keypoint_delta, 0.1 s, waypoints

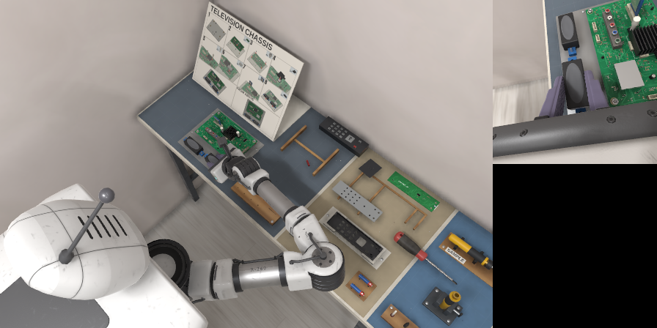R -229 1241 709, -53 65 54, 71 0 70, 29. Base. Camera 1282, -9 87 49, 99 10 0

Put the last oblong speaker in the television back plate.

R501511500521500521480500480 B500501500
